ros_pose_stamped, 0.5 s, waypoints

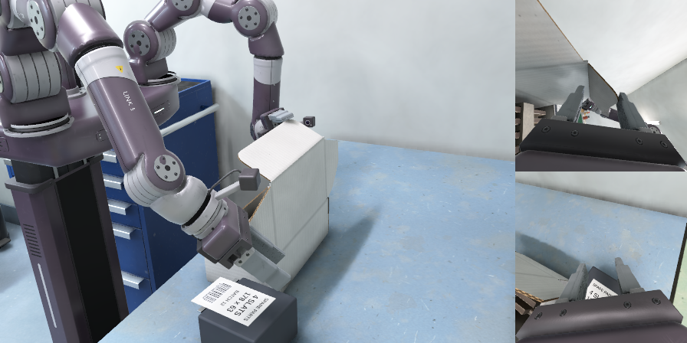R 599 -276 156, 60 36 -71, 51 -86 0, 50. L 491 63 243, 63 -74 26, -38 0 92, 60. Base. Camera 852 -823 571, -41 82 -40, 90 43 -5
right_pose: {position: {x: 0.5986, y: -0.2763, z: 0.1565}, orientation: {x: -0.893, y: -0.244, z: -0.365, w: 0.102}}
right_gripper: {position: 0.0499}
left_pose: {position: {x: 0.4908, y: 0.0628, z: 0.2430}, orientation: {x: 0.598, y: 0.123, z: 0.380, w: 0.695}}
left_gripper: {position: 0.0598}
base: {forward: 0.0000, left: 0.0000, turn_left: 0.000}

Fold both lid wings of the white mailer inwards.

right_pose: {position: {x: 0.5987, y: -0.2744, z: 0.1569}, orientation: {x: -0.893, y: -0.244, z: -0.365, w: 0.101}}
left_pose: {position: {x: 0.5002, y: 0.1761, z: 0.2113}, orientation: {x: 0.760, y: -0.034, z: 0.401, w: 0.511}}
left_gripper: {position: 0.0496}
